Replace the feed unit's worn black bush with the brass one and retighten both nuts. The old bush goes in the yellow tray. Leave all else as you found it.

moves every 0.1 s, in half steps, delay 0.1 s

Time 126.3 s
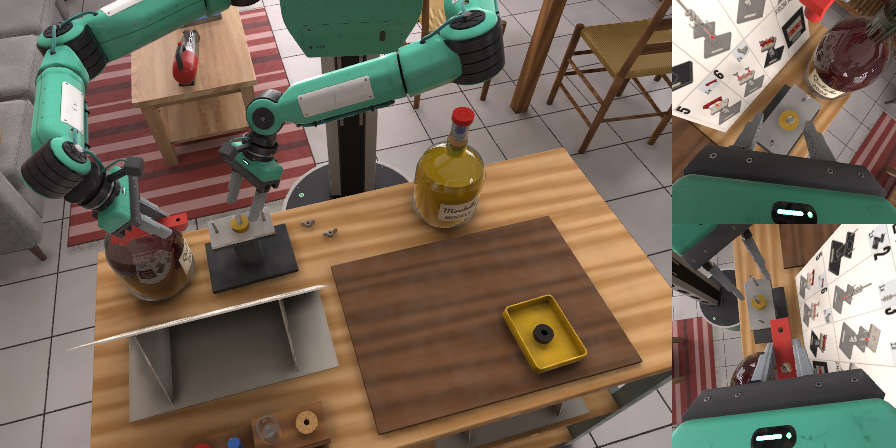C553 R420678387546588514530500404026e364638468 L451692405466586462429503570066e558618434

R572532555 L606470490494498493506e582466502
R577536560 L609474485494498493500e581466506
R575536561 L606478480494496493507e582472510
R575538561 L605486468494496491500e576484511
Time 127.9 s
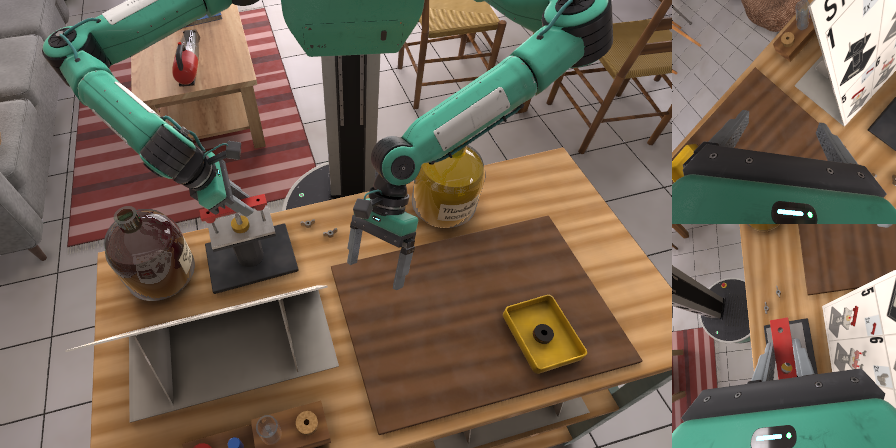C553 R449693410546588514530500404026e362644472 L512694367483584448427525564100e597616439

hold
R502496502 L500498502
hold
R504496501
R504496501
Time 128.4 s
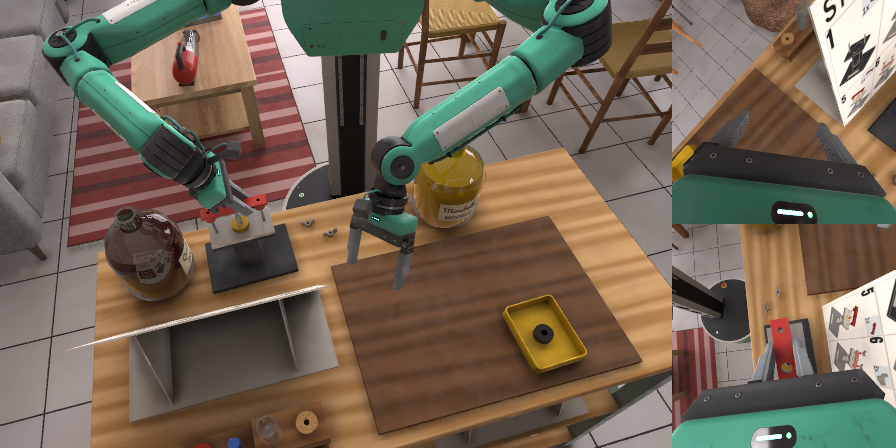C553 R449693410546588514530500404026e362644472 L512694367483584448427525564100e597616439

hold
hold
R505508503
R505518503
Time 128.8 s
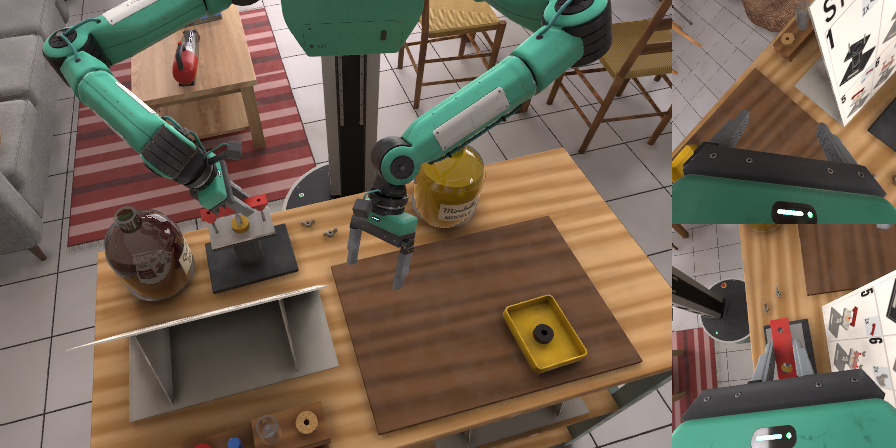C553 R450694410546588514530500404026e362645472 L512694367483584448427525564100e597616439

R504522501
R502518502
R501518504
R501516504
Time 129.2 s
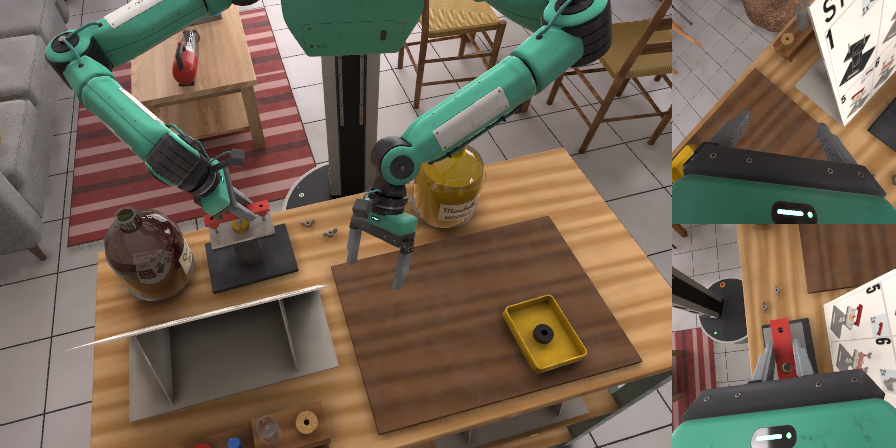C553 R450699410546588514529500404026e362646472 L512694367483584448427525564100e597616439

R502508502
R502500502
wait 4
R501496504
hold
hold
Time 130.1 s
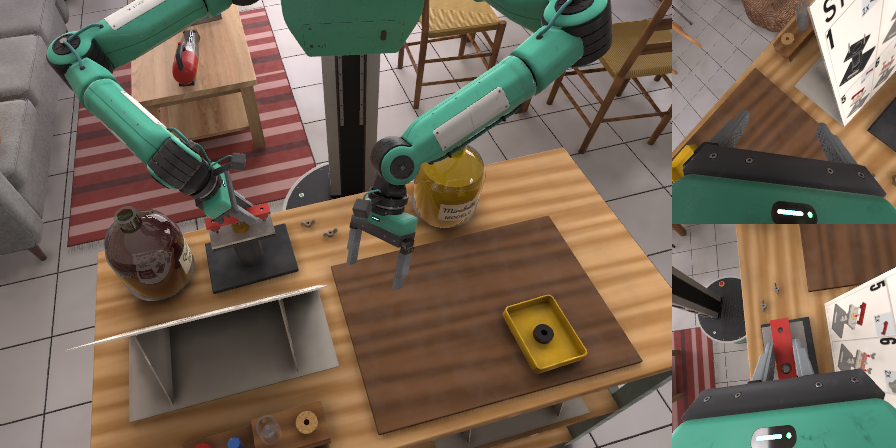C553 R450701410546588514529500404026e362647472 L512694367483584448427525564100e597616439

hold
R502504502
R502510502
R501512504
R501510504
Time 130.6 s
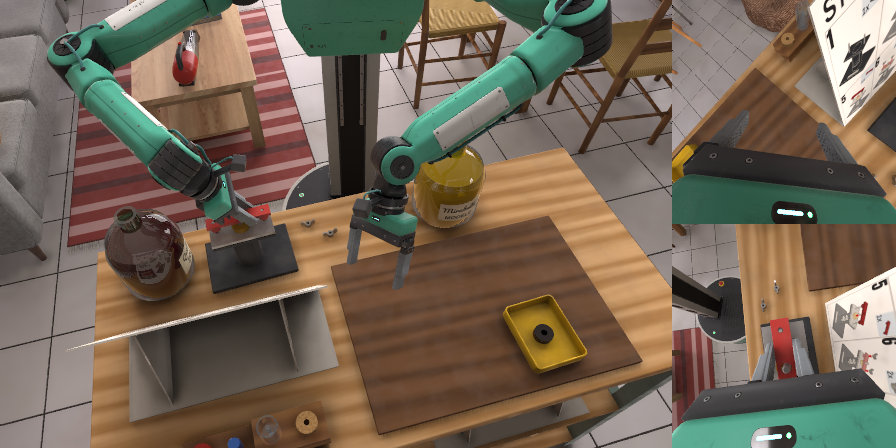C553 R450703410546588514529500404026e362648472 L512694367483584448427525564100e597616439

R500506502
R500506502500502502500
hold
hold
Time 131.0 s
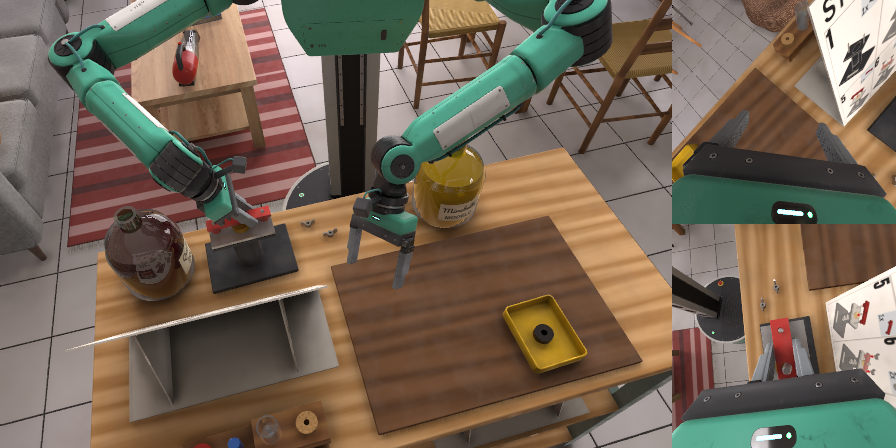C553 R450703410546587514529500404026e362648472 L512693367483584448427525564100e597616438

R500500502
R500496502
R500494502
hold
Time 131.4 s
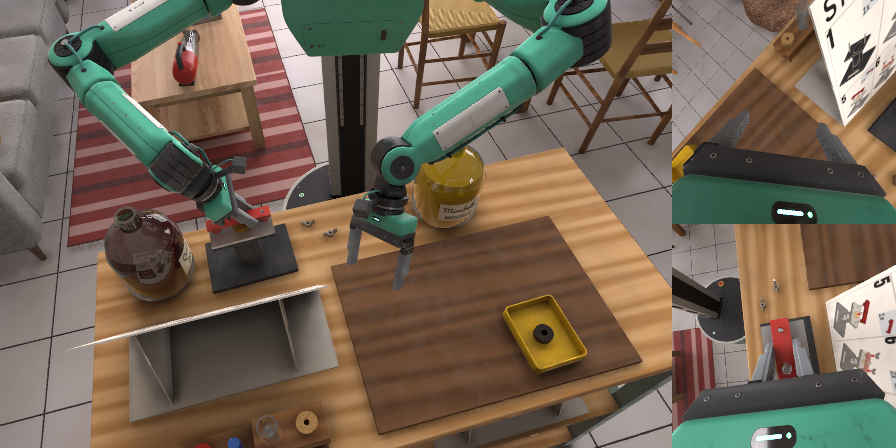C553 R450703410546588514529500404026e362648472 L512694367483584448427525564100e597616439

R503498503
R503502503
R502502502
R502502502
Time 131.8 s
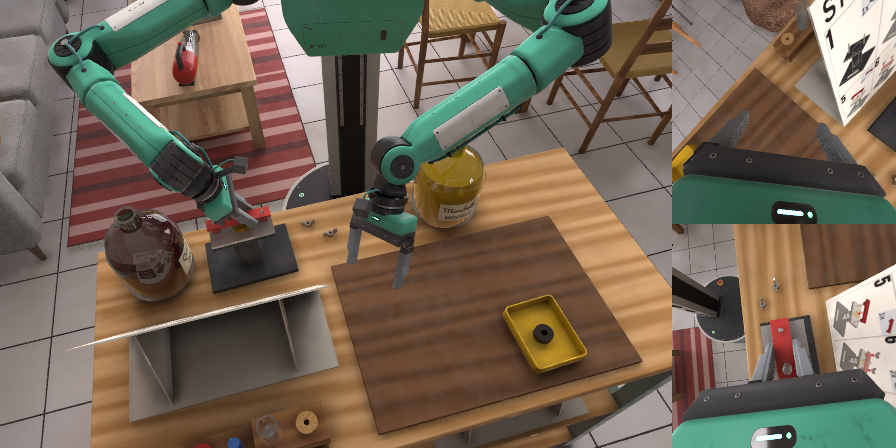C553 R450703410545588514529500404026e363648472 L512693367483584448427525564100e597616439

hold
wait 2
R500498502
R500494502
hold
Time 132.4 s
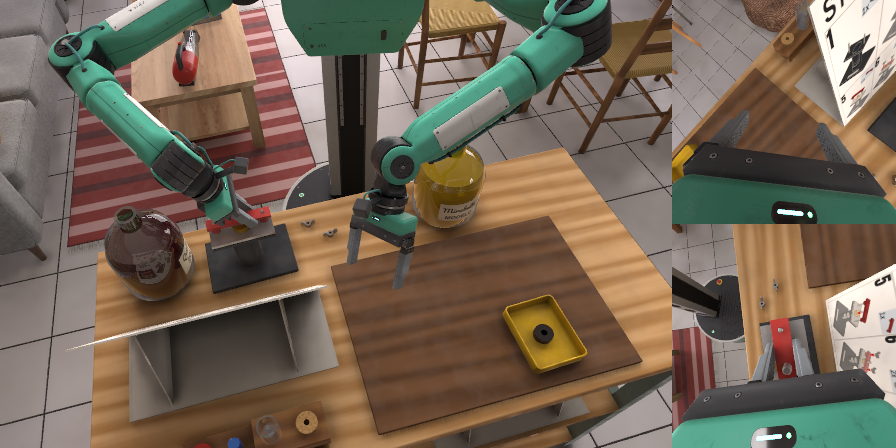C553 R450703410545588514529500404026e363648472 L512694367483584448427525564100e597616439

hold
R503498503
R503500503
hold
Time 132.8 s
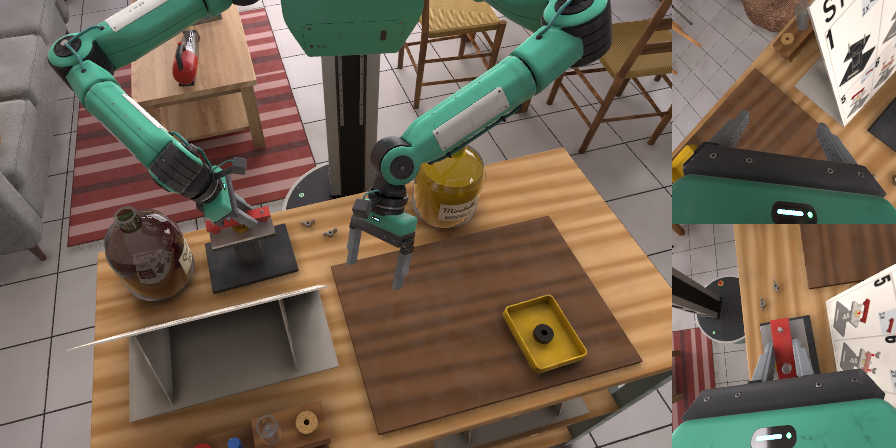C553 R450704410546588514529500404026e362648472 L512694367483584448427525564100e597616439

R502500502
hold
hold
hold
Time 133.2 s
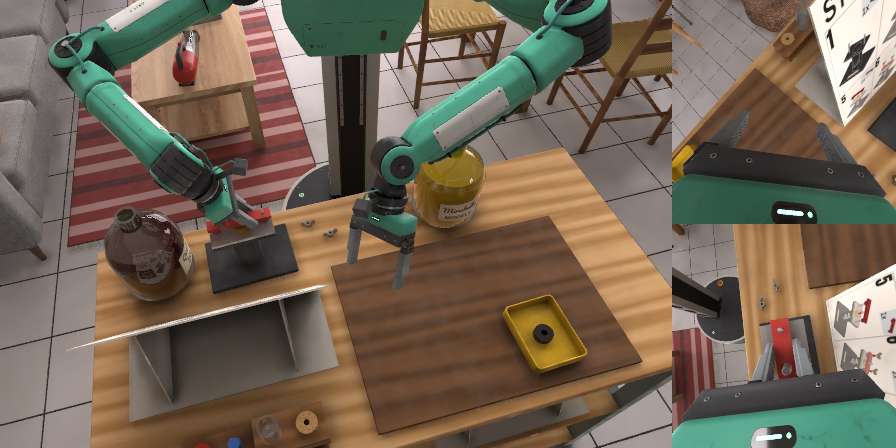C553 R450704410546588514529500404026e363648472 L512694367483584448427525564100e597616439

R501500504
R501504504
R500504502
R502502502500500500520
hold
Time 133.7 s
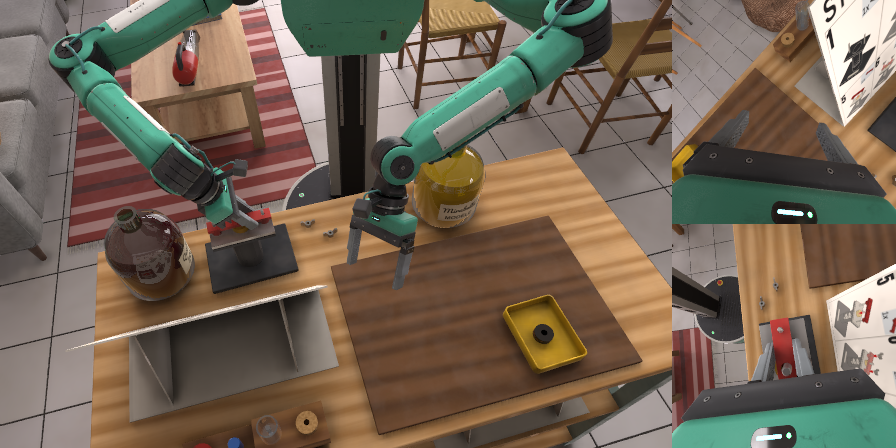C553 R450705410546587514529500404026e363649472 L512694367483584448427525564100e597616439

hold
hold
R501494504
R501474504
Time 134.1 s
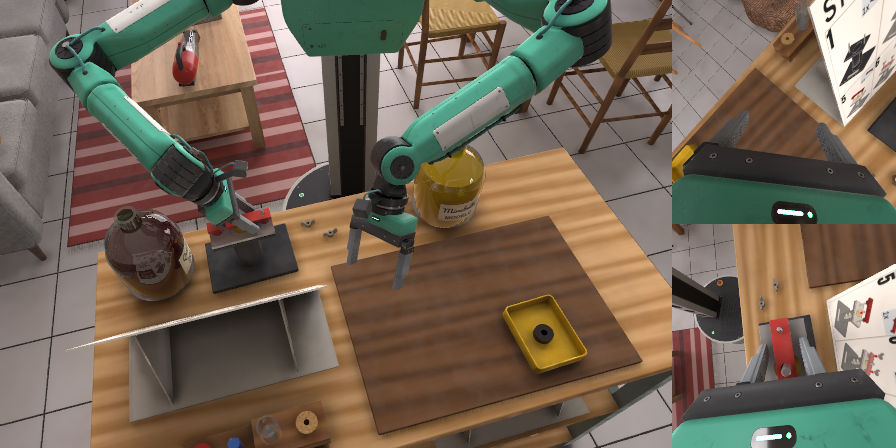C553 R450705410546588514529500404046e363649472 L512694367483584448427525564100e597616439

R502454502
R507440503
R518436506498500502500
R547448518496498511500
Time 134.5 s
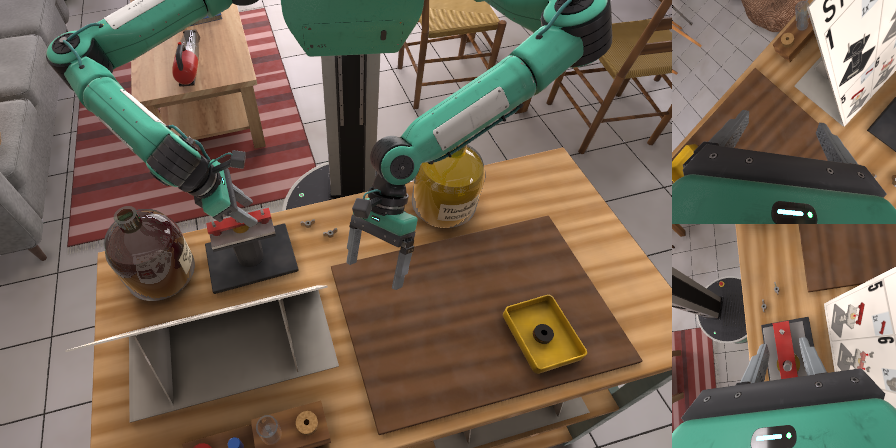C553 R451696410546588514529500404046e362645472 L512694367483584448427525564100e597616439

R580468529494498518500e537478448
R598494533493496522500
R595516532491496525497
R582550528491496525500
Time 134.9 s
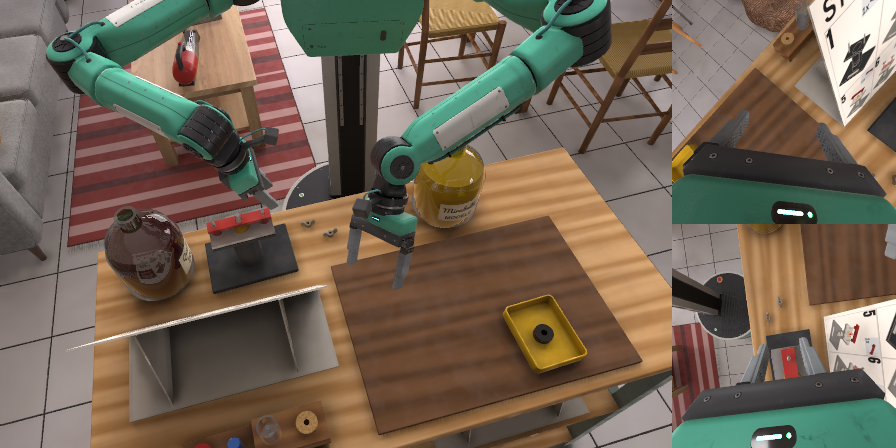C553 R467692416533594510531500405046e372642460 L512694367483584448427525564100e597616439

R565578524491496525500
R552594523493496522500
R548596520493498522500
R547596518493498522500e569536460
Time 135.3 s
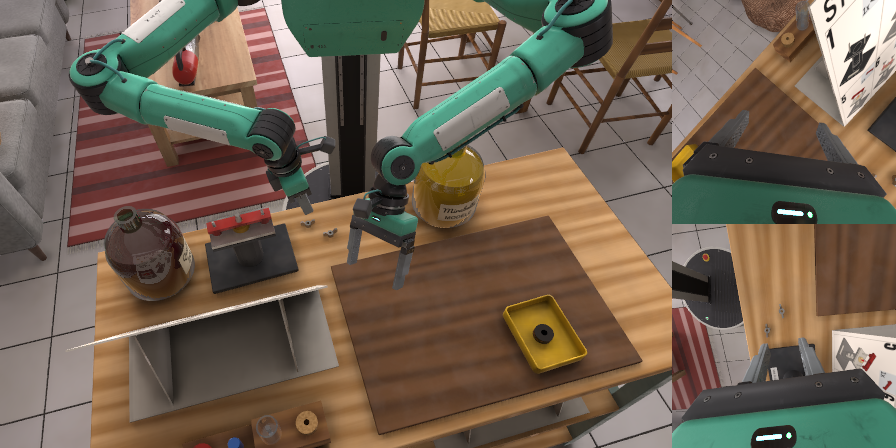C553 R480709421516599506533500406043e386649449 L512694367483584448427525564100e597616439

R545590516492496520500e570534464
R537576516493496516500e561530472
R525554513495498513500
R514528507
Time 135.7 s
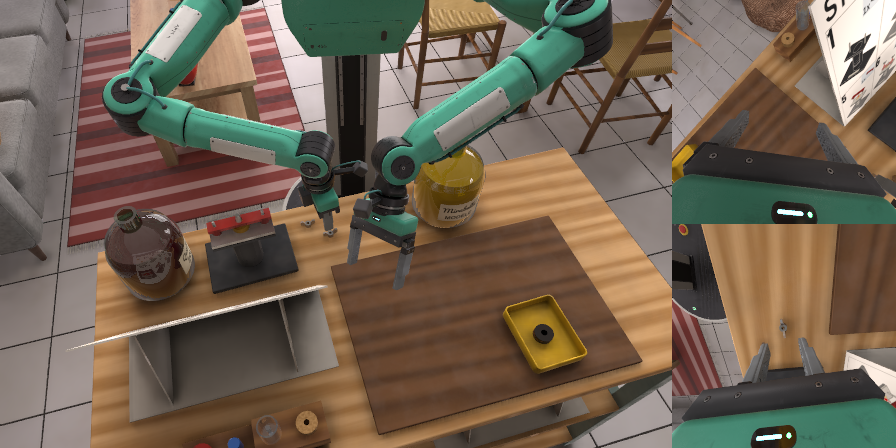C553 R489727424502600501535500406043e399655443 L512694367483584448427525564100e597616439

hold
hold
hold
hold
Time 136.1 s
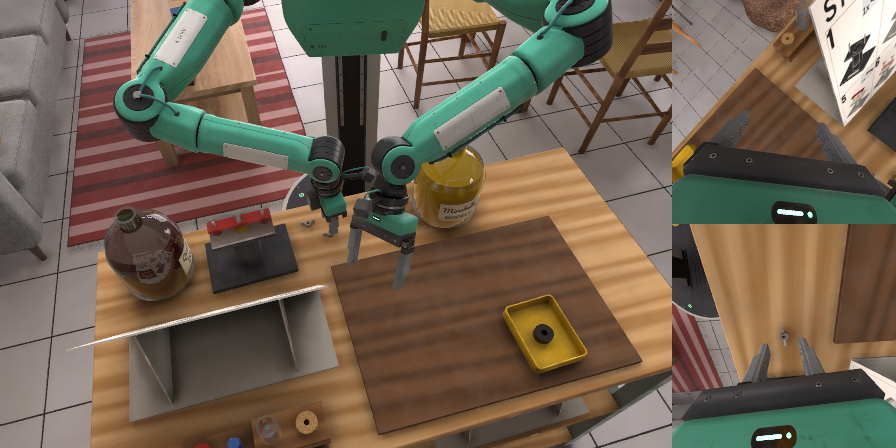C553 R490729424500600500535500407043e400655442 L512693367483584448427525564100e597616439

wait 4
R498498502
hold
hold
hold
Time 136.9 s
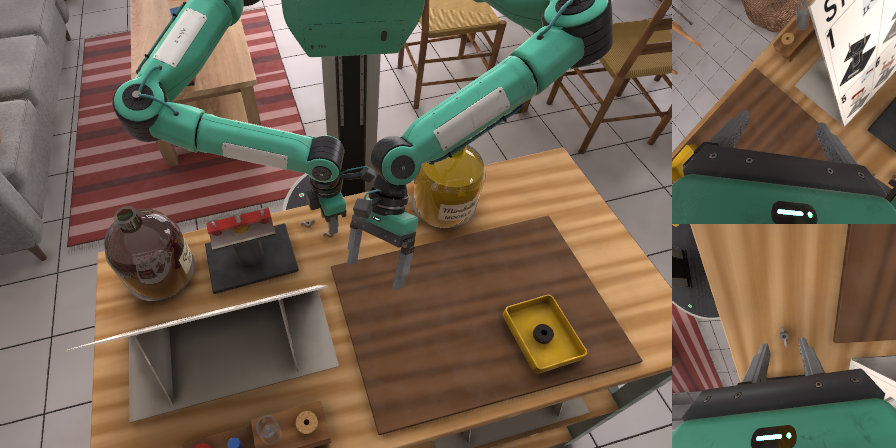C553 R490729424500600500536500407043e400655443 L512694367483584448427525564100e597616439

R498518500
R498538500500498500500
R498542502
R498536502
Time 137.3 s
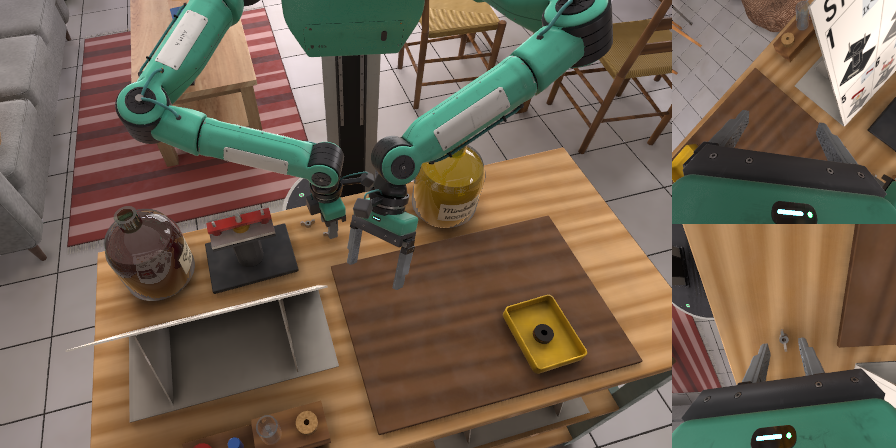C553 R489735424500600501536501407043e401658443 L512694367483584448427525564100e597616439

R499530504
R500524502
R500514502498500500500
hold
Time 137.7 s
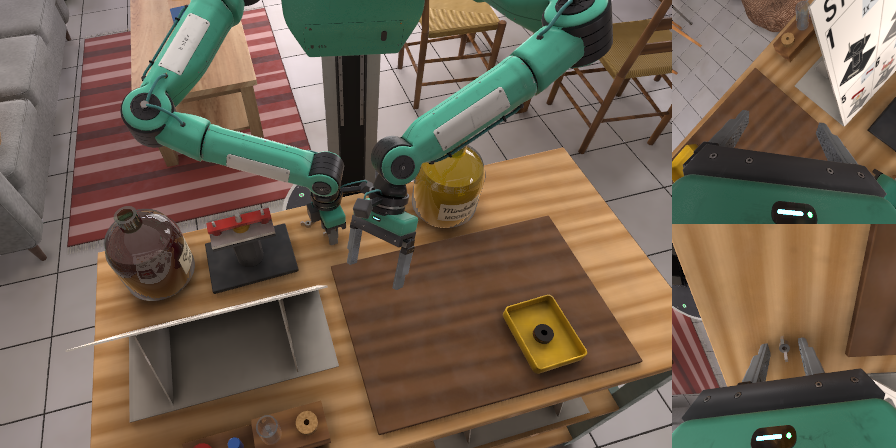C553 R489741424500600500536500407043e401661444 L512694367483584448427525564100e597616439

hold
R500502502500500500460
R500502502500500500460
R500500502500500500472
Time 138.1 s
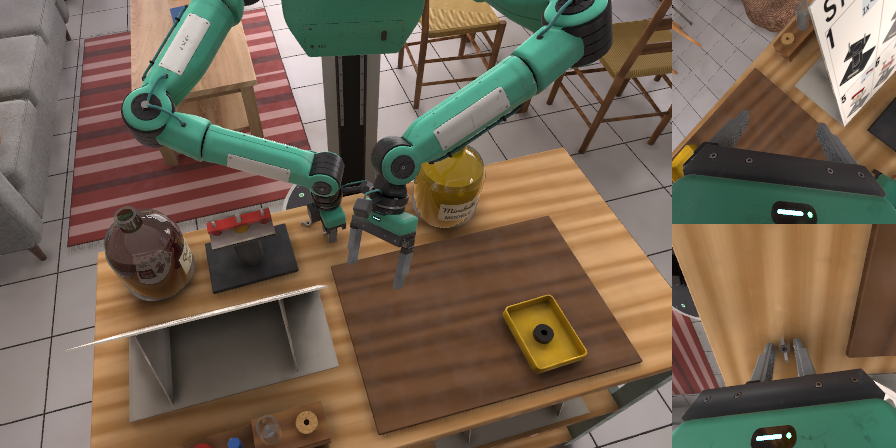C553 R489741424500600500536500407014e401661444 L512693367483584448427525564100e597616439

hold
hold
hold
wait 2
R500478500
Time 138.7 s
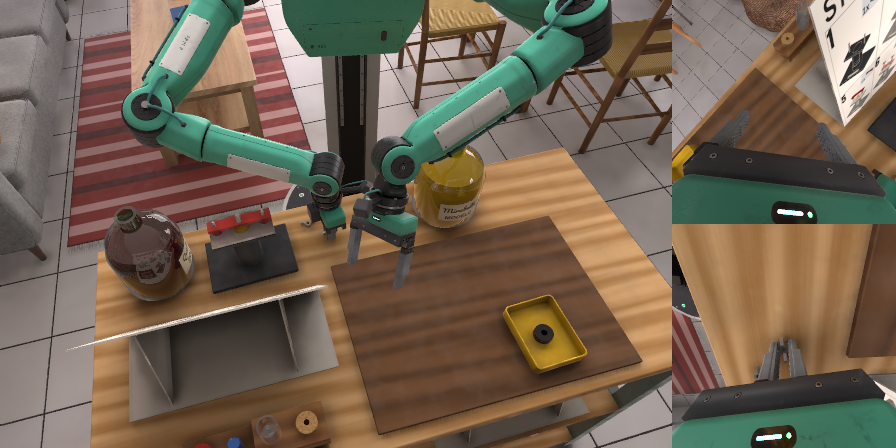C553 R489741424500600500536500407014e401661444 L512694367483584448427525564100e597616439

R498454500500494500500
R489428496500476500500
R478414495500456500500
R471406490500440500500
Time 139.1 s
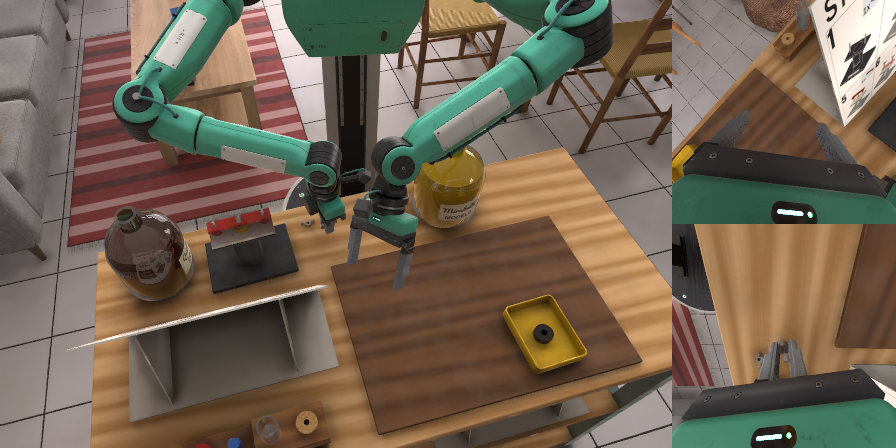C553 R487727423500600500552500415014e397653443 L512694367483584448427525564100e597616439

R467406489500430502500
R467404489500428502500
R465406490502426502500
R462412488502426502500
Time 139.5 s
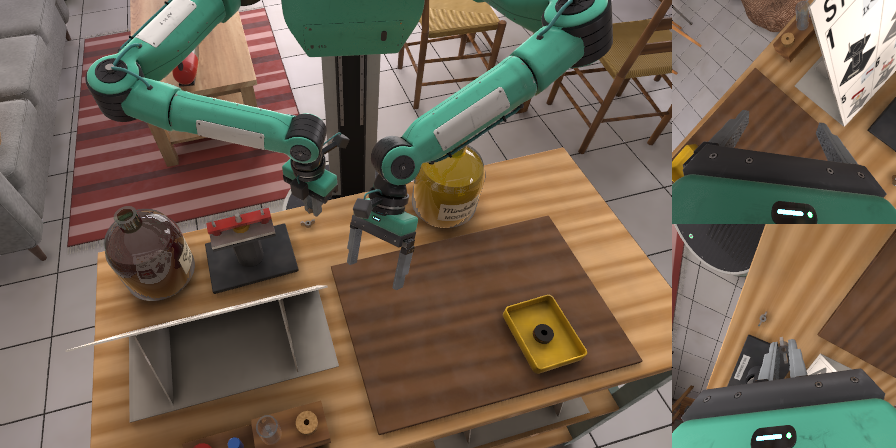C553 R479708421500600500588500453014e390640445 L512694367483584448427525564100e597616439

R458420485500426500500
R449436483500426500500
R442456480500428502500e461472525
R433476478500428502500e464484529
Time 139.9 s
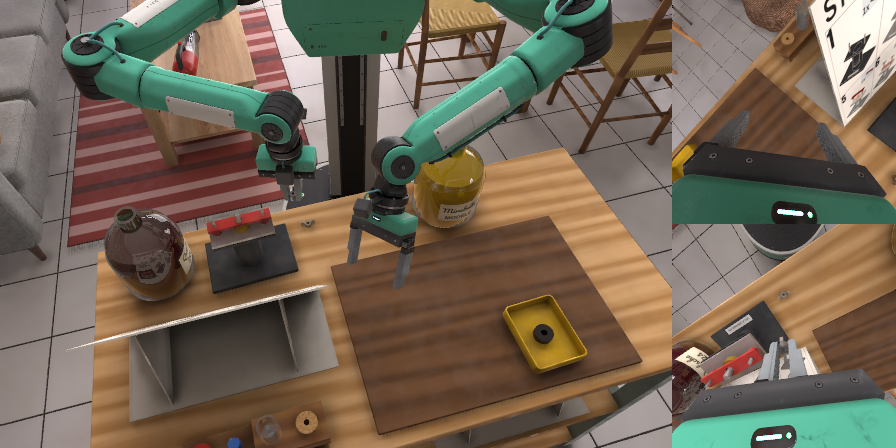C553 R469694417500600500600500505014e382632451 L512693367483584448427525564100e597616439

R432492479500432502500e464494531
R443502482500448502500e469502526
R458506487500464500500e481504517
R478504493500480500500
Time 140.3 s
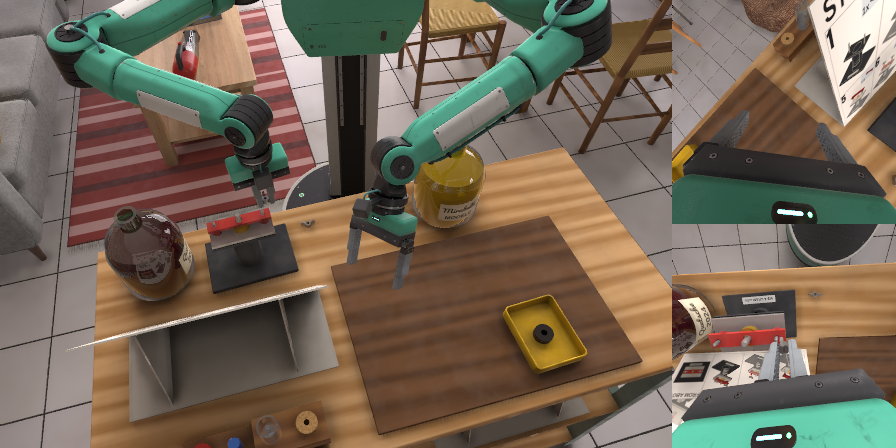C553 R456694412500600500590500544014e374632457 L512693367483584448427525564100e597616439

hold
hold
hold
hold
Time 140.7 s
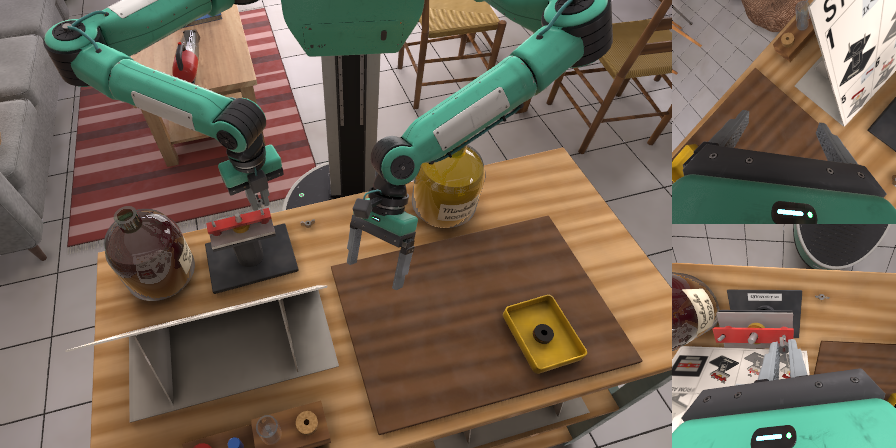C553 R455694412500600500589500546014e374632457 L512694367483584448427525564100e597616439

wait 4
R505498503
hold
hold
hold
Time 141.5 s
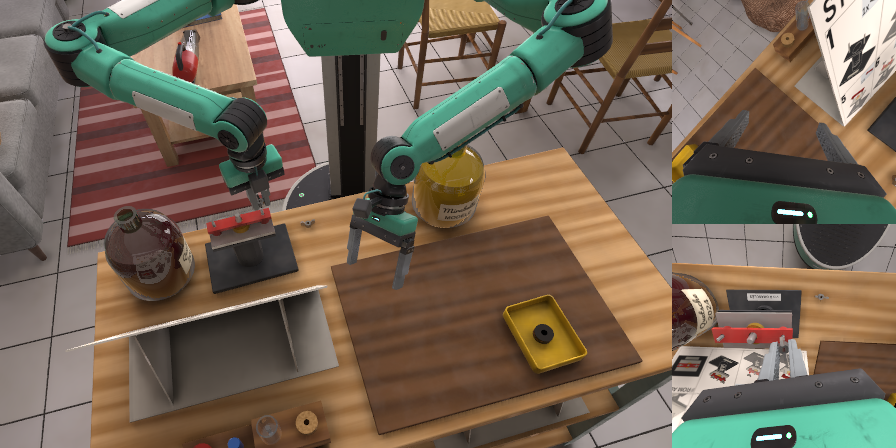C553 R456694412500600500589500546014e374632457 L512694367483584448427525564100e597616439

R500512502
R500524502
R500526502
R502518500
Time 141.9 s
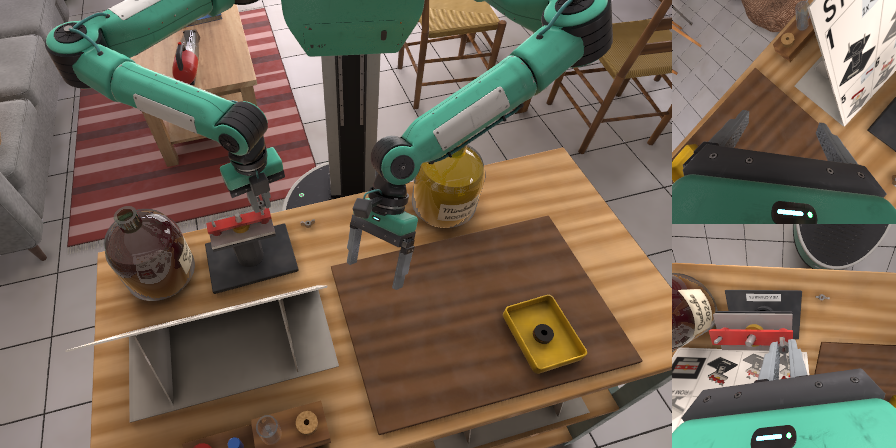C553 R456698412500600500589499546014e374634457 L512694367483584448427525564100e597616439

R502510502
hold
hold
hold
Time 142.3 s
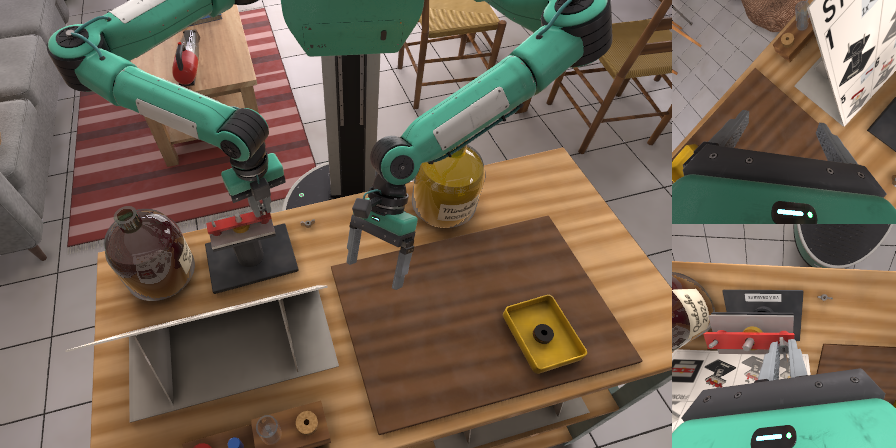C553 R456700412500600500589500546014e374634457 L512694367483584448427525564100e597616439

R503504503
R503510503500504500500
R503510503500530500500
R503504503500560500500
